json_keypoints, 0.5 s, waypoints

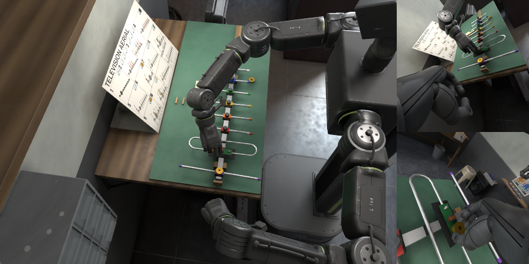R 472 164 71, 0 0 -100, -49 87 0, 16, tips 15 26 103, 19 56 104, 5 53 103, -8 34 52, -18 33 47. L 424 434 188, 0 0 -100, -51 86 0, 3, tips 15 -28 91, 15 -51 92, 5 -37 62, -9 -34 56, -18 -33 50. Base. Camera 419 700 1122, 10 -49 -87, -99 -16 -2
{"right": {"points": [471.7, 163.5, 191.3, 480.9, 147.9, 71.3, 463.2, 179.2, 71.3], "thumb": [14.9, 26.1, 103.3], "index": [19.4, 56.0, 104.5], "middle": [4.5, 53.2, 102.9], "ring": [-8.4, 33.6, 52.4], "little": [-17.8, 33.3, 47.1]}, "left": {"points": [424.2, 434.2, 308.2, 417.9, 443.9, 188.2, 429.7, 423.8, 188.2], "thumb": [14.6, -28.1, 90.6], "index": [15.0, -51.4, 92.3], "middle": [4.8, -36.6, 62.3], "ring": [-8.7, -33.6, 55.6], "little": [-18.1, -32.8, 49.8]}, "base": [0.0, 0.0, 0.000]}

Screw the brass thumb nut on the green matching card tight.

{"right": {"points": [469.0, 163.5, 191.4, 466.5, 152.5, 71.5, 472.6, 172.3, 71.3], "thumb": [15.4, 50.2, 93.2], "index": [18.3, 41.5, 99.7], "middle": [5.1, 45.2, 100.1], "ring": [-8.3, 33.4, 49.2], "little": [-17.9, 34.3, 44.2]}, "left": {"points": [422.9, 433.0, 309.3, 416.7, 442.8, 189.3, 428.5, 422.7, 189.3], "thumb": [14.6, -28.6, 90.6], "index": [15.0, -51.1, 92.2], "middle": [4.7, -36.0, 62.0], "ring": [-8.7, -33.5, 55.5], "little": [-17.9, -32.8, 49.9]}, "base": [0.0, 0.2, 0.000]}
